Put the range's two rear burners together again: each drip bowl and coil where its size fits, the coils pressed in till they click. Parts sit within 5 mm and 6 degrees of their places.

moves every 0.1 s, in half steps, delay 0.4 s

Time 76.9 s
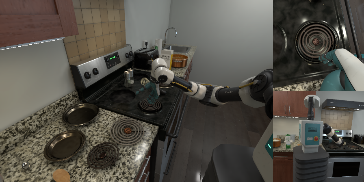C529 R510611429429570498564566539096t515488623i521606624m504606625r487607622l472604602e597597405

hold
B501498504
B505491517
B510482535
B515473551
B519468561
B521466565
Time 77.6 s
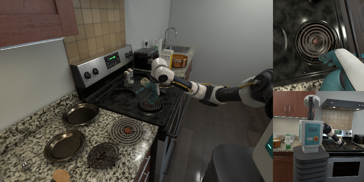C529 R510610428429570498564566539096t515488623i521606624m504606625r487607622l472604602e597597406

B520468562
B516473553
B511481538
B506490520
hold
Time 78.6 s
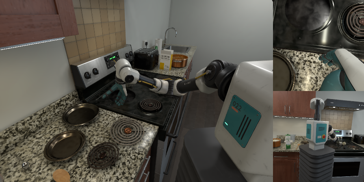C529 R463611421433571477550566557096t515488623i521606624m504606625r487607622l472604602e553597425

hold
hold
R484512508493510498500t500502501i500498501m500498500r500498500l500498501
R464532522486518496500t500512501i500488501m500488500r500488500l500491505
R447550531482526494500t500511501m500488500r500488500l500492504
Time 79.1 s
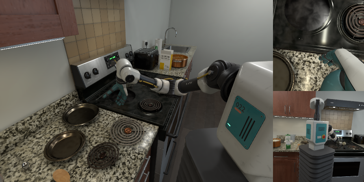C529 R463611421433571477550566556096t515488623i521606624m504606625r487607622l472604602e553597425

R442556533479528494500t500513500i500488500m500488500r500489500l501493503
R439558533479530494500t500512500i500489500m500488500r500488500l501489503
R442554533479530494500t500512500i500488500m500488500r500488500l500487502
R451544528483526496500t500514500i500489500m500488500r500488500l499489500
R465532521487520497500t500512500i500489500m500488500r500488500
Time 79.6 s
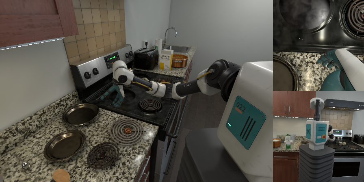C529 R457616425432570478557569545083t515498624i521595626m504596625r488596622l472597606e546601418

R483516511t500510500i500488500m500488500r500488500l500492499
Rt500509500i500488500m500488500r500488500l500489500
Rt500508500i500494500m500495500r500495500l500495500
Rt500503500i500496500m500495500r500496500l500496500
Rt500503500l500498500
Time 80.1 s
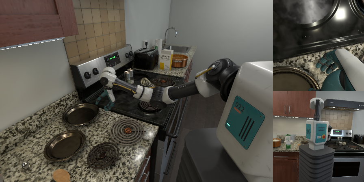C529 R443630433432571481568571519046t515517624i521577626m504578625r488578622l473578609e531600407

R497508497500502500500t501509498i500493499m500496499r500498500
R486526496t500505499i500497499m500498499
R479536494t500499500i500501500m500501500
R476534494
R478526492
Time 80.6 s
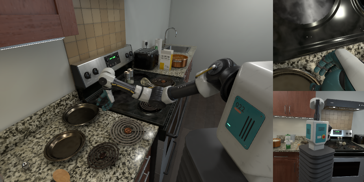C529 R443631433431571482568571518025t515526625i521566626m504566626r488567622l472569609e530600407

R481520493
R485514494t500504500i500495500m500495500r500495500l500495500
R491508495
R493508495t500504500i500495500m500497501r500494500l500495500
R493504495t500503500i500495500m500497501r500494500l500495500
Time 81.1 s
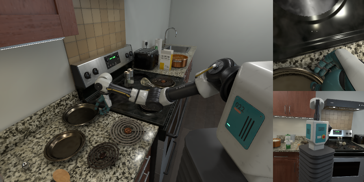C529 R437639432431571482568571517022t515528624i521565625m504566625r488566622l472568609e525599401

R495504497t500503500i500495500m500498501r500494500l500495500
R495504497t500504500i500494500m500500501r500494500l500494500
R496502495t500504500i500494500m500503501r500494500l500494500
R495502494t500504500l500495500
Rt500504500i500497499
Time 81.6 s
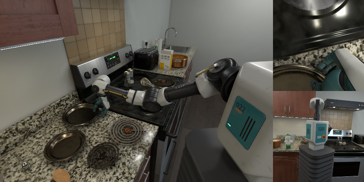C529 R434641432432571483569571518010t515533624i521559626m504556624r488559622l472562609e521597398

Rt500508498i499494498m500501501r500497500l501496500
Rt502523490i499486494m500497499
Rt505535481i498479490m500493497
R500502497t505538478i498478489m500493497l501497499
Rt505538478i497478489m500492496r500498499
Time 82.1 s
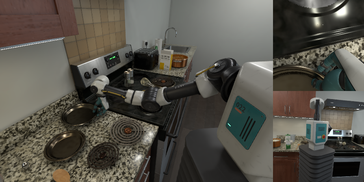C529 R433642432431571483568571518002t515537625i521553626m504553624r488551622l472553609e520596397

hold
R503498497r501493497l502497499
R503482497
R505464496
R512450493500498500500t506538478r501496498
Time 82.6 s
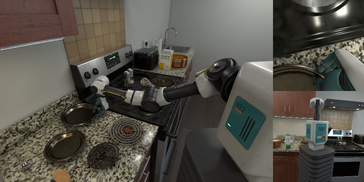C529 R433642431431570482568571518000t515539624i521551625m504552623r487549622l471551610e520596397

R523448486498496501500
R542454475497490505500i498476488r501498499
R560460466496484508500
R574464457496478511500
R577464455495476512500
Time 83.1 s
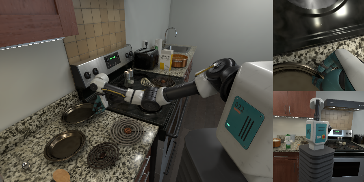C529 R433637431431570482568571518000t516539624i521552626m503551623r487546621l473548609e521597398

R568470457493478511500
R550476466495484507500
R526486478495490504500
R511492488
R502496496
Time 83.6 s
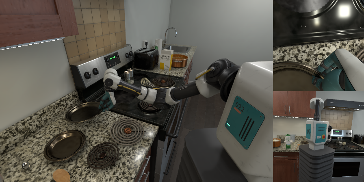C529 R445628424430566473562575524000t516539624i521552626m503551623r488546621l473548609e540604411

hold
hold
B500499498
B499497488
Rt504537478i498475487r500499500 B497493472
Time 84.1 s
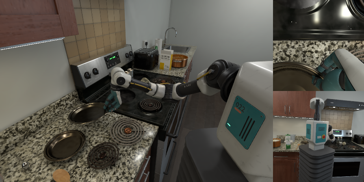C529 R454625418431563464556578527000t516539624i521552626m503551623r488546621l473548609e549601420

B496488456
B494485443
B493483435
B493482432
B494483436
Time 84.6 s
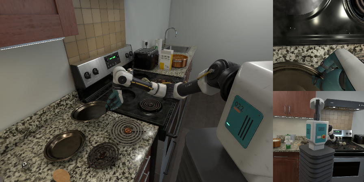C529 R456625421430563466557578526000t516539624i521552626m503551623r488546621l473548609e553601422

B494486444
B495489457
B497494475
hold
hold
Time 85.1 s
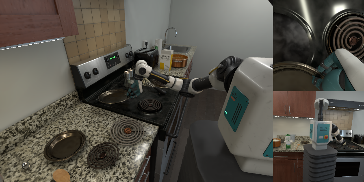C529 R490625459424563484561578511000t516539624i521552626m503551623r487546622l473548609e581601436

hold
hold
hold
hold
hold
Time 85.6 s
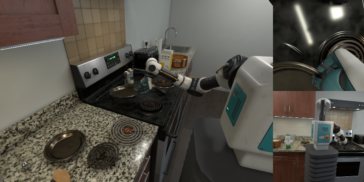C529 R503625469423562490562578506000t516539624i521552626m503551623r487546622l473548609e592601438

hold
R494474499499492506500
R487454503500484510500
R481434508500478513500
R480432507499476514500
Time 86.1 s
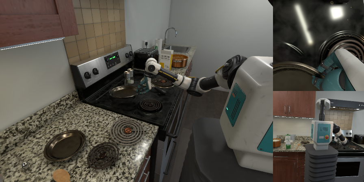C529 R503625469423563490562578506000t516539624i521552626m503551623r487546622l473548609e592601438

R483440504499478514500
R487454503499484511500
R493474501
R499486498500496503500
hold
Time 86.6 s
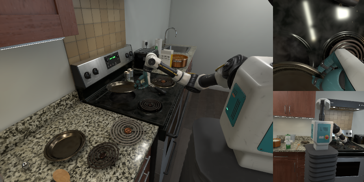C529 R500616470421558481556582513000t516539624i521552626m503551623r487546622l473548609e590596442

Rt503537478m502493497r500500499
hold
R501508504503506497500
R498528517506512492500t503537479m500494498r501498499
R497548531509518490500
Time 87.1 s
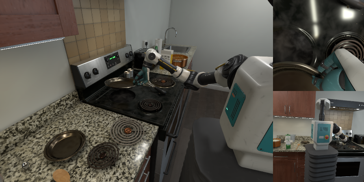C529 R497608471420553472550585518000t516539624i521552626m503551623r487546622l473548609e589593444

R496562539514524486500
R497570544514528483500
R495570541514526483500m500493497r500499500
R497560531513520487500
R500548518509514492500
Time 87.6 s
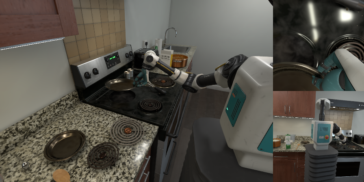C529 R497614474421557480555582517000t515539624i521552626m505552624r488547621l473548609e585597441

R502538509
R503534503
R502534499
R502532496
R502522496
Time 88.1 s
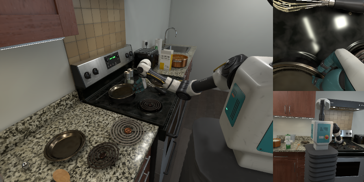C529 R496630484427568499567573514000t515539624i521552626m505551624r488547621l473548609e574603432

hold
R500502497
hold
hold
R500498497500500500500t501520491i499487494m500497498
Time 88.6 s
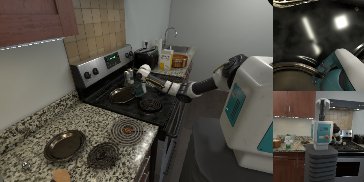C529 R496640485427569502568572513000t515539624i521551626m505551624r488547621l473548609e574606429

R500496497t500501500i500499500m500501500r500501500
R500494497t500498500i500502500m500502500r500502500l500502500
R503492497t500500499
R506492498t500499499i500505500m500504500r500503500l500504500
R506490498t500502499i500503500m500502500r500501500l500501500
R509490498t500492500i500516500m500511501r500516500l499514501
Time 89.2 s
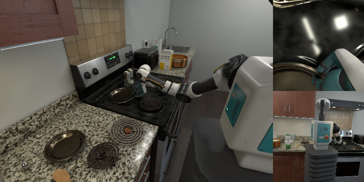C529 R496640485428569502569572513000t515537624i521552626m505551623r488547621l473548609e574606429

R512492498t500491500i500518499m500513502r500516501
R514492498t500494501i500518497m500510502r500512500l500510500
R516496497t500499500i500506498m499509502r500505500l500507500
R520496499i500498500m499508502
R523492499i500494501m499508502l500503500
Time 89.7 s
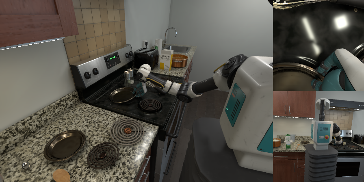C529 R497639486427569502568572513008t515533624i521556627m505556623r487553621l473554609e575606430

R527474498
R523456496499500498500m499506502
R502444496496500498500m500500501
R479444494490500498500m500496499
R464454491487500497500
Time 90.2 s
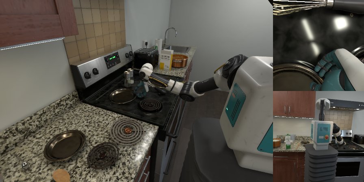C529 R500638486427568502568572513023t515528624i521569625m504563624r487566622l472567610e580605432

R462468492490500498500
R476484494493500498500
R492492496
hold
hold
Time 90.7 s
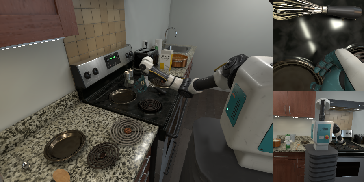C529 R500626485428570498569571509023t515528624i521565625m504566625r487566622l472568609e576600435

hold
hold
B500501503
B499506513
B497512528
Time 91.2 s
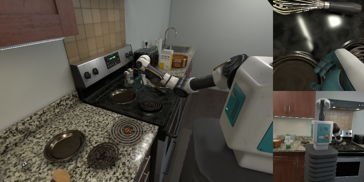C529 R497625485429570496570571507023t515528624i521565625m504566625r487566622l472568609e571599434

B495519542
B493524554
B492528564
B492531572
B491532575
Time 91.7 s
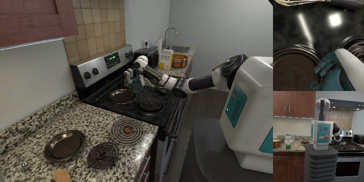C529 R490625479429570493570571510023t515528624i521565625m504566625r487566622l472568609e566599430

R503496500 B491532575
B491531571
B492528565
B493524556
B495519545
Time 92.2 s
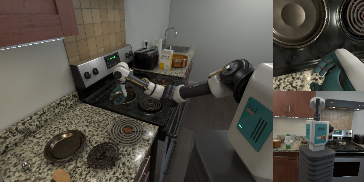C529 R459625435433570477566571526023t515528624i521565625m504566625r487566622l472568609e544599406

B497513530
B498507515
hold
hold
hold
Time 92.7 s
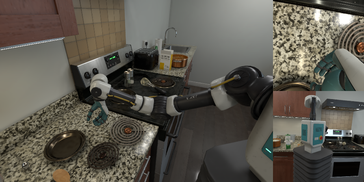C529 R440625389439571463558571540023t515528624i521565625m504566625r487566622l472568609e529599380

hold
hold
hold
hold
hold
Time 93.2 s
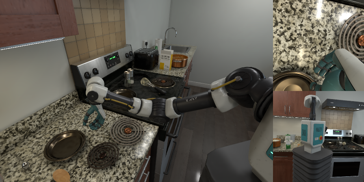C529 R438625384440570461557571541023t515528624i521565625m504566625r487566622l472568609e528599377

R495518494
R484538487499500498500
R476550481497500497500
R476548481
R479540481
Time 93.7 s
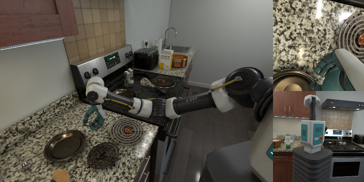C529 R438625383440570461557571541023t515528624i521565625m504566625r487566622l472568609e528599377

R482528484
R484520487500502500500
R487518487t500504500i500495500m500495500r500495500l500495500
R491510489500500500500
R495506491i500495500m500496501r500495500l500495500
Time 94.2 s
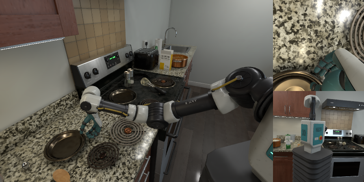C529 R433636380442571460558571540023t515528624i521565625m504566625r487566622l472568609e524600368

R495504494t500503501i500495500m500496501r500495500l500495500
R496502495t500503501i500495500m500496501r500495500l500495500
R498502494t500504500i500494500m500496501r500495500l500494500
R498500494t499506500i500494500m500496501r500495500l500494500
R498500494t499506500i500495500m500501500r500495500
